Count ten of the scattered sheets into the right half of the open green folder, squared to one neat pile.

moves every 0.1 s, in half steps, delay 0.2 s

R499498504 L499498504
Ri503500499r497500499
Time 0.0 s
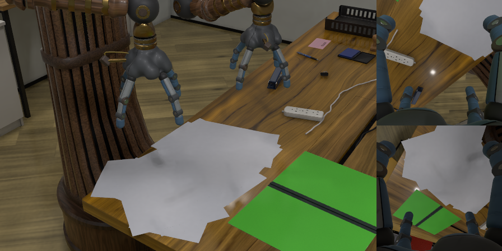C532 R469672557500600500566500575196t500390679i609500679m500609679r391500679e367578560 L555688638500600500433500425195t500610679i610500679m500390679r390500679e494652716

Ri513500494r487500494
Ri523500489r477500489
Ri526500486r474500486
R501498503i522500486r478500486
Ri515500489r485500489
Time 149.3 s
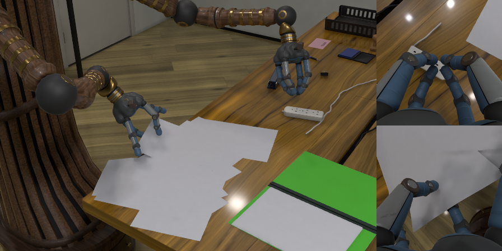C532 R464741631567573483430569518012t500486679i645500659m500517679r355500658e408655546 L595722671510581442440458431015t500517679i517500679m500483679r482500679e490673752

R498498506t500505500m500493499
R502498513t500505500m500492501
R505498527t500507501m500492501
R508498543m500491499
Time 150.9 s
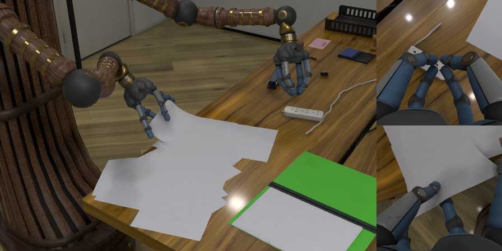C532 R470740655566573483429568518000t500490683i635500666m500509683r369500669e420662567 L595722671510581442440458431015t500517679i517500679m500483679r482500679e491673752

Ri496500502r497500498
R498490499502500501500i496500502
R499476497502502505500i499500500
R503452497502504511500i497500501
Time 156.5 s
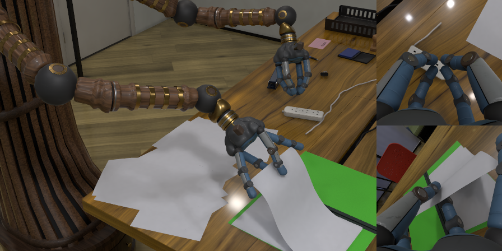C532 R554713531565555448457583534000t500491683i626500672m500509683r365500667e408649543 L595722671510581442441458431015t500517679i517500679m500483679r482500679e490673752

R485582512512500515500
R492566506509500512500
R495548502507500509500
R496532501
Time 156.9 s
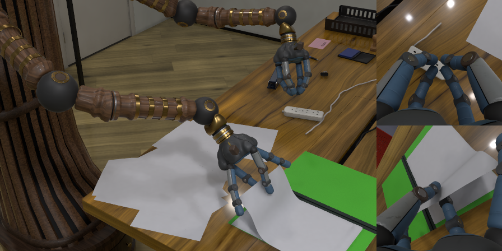C532 R549733535558567454448574542000t500491683i626500672m500509683r365500667e410654548 L595722671510581442441458431015t500517679i517500679m500483679r482500679e490673752

R496516499503500503500
R497504501
hold
hold
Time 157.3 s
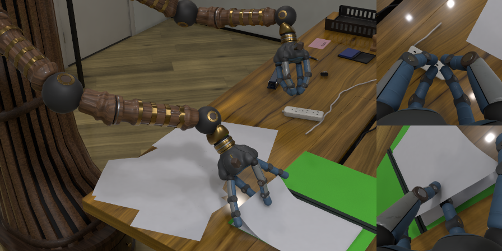C532 R549739535556571456445571544000t500490683i626500672m500509683r365500667e411656550 L595722671510581442440458431015t500517679i517500679m500483679r482500679e490673752

hold
hold
hold
R496496499
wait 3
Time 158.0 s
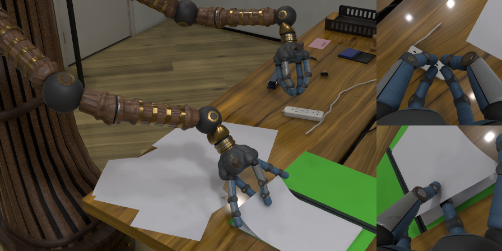C532 R549739535555571456445571544000t500490683i626500672m500509683r365500667e411656550 L595722671510581442440458431015t500517679i517500679m500483679r482500679e490673752

R496498499500494500500
R497498497500490500500
R498498495500490500500e499492496
R499498496500490500500
R497498497501492498500
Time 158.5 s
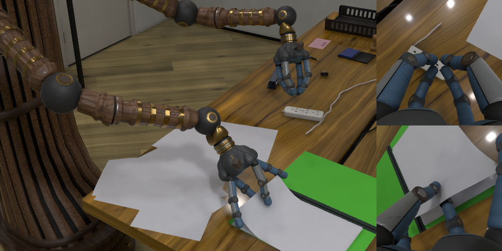C532 R549739535557571458443571542000t500490683i626500672m500509683r365500667e410656549 L595722671510581442440458431015t500517679i517500679m500483679r482500679e490673752

R496498501
R496498501500500500500
hold
hold
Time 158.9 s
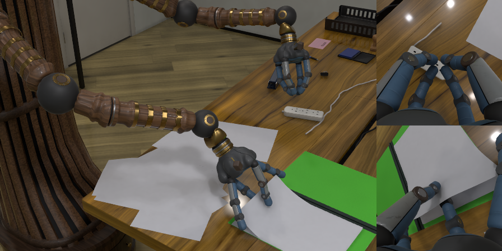C532 R549739534560570461441571539000t500490683i626500672m500509683r365500667e409655547 L595722671510581442440458431015t500517679i517500679m500483679r482500679e490673752

hold
Rt500511495 L488498487
Rt500504497i505500497m500494497r497500498 L476500471
R497494501t500491499i514500491m500508498r495500496 L462502446e496514488
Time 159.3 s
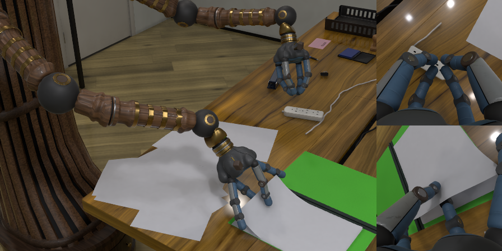C532 R549739534559571461441571539000t500490683i626500672m500509683r365500667e409655547 L594722671510581442441458431015t500517679i517500679m500483679r482500679e490673752

R496492501t500483498i516500489m500515497r491500492 L449500427e493518485
R490492503t500486496i513500490m500521496r491500492 L440500418e491524478
R482494509t500488497m500517498r491500492 L439502415500500500500e490526473
R468492518t500495499i504500496r493500494 L439502415e493522470
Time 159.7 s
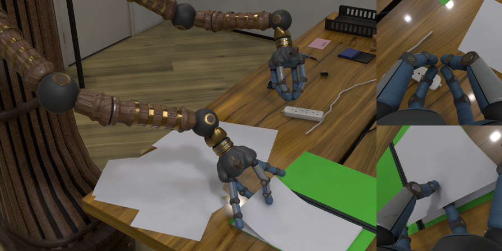C532 R549738534559571461441571539016t500480681i640500663m500515680r362500664e408654546 L585723658510581442441459431015t500517679i517500679m500483679r482500679e487678750

R457488525499500502500m500503500r497500497 L439502415e494520468
R451474530497502509500i502500498r496500496 L439502415e495518466
R446466528495502515500i505500496 L439504415e495518465
R438468512494502517500 L439502415e499516461
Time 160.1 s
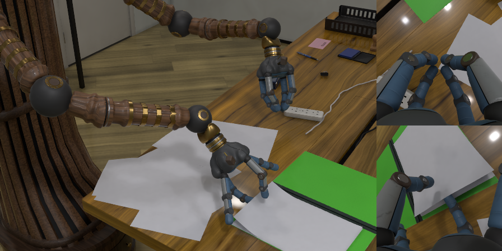C532 R541736539558571461440570538036t500472679i642500661m500528679r358500661e403653541 L572724639511581443441459431015t500517679i517500679m500483679r482500679e484684745

R431476493497502516500i503500497 L439504415e499514460
R428484481498502512500 L439504413e500512458
R428488477497502509500 L439502415e503510456
R428492477497502509500 L439502415e503508455
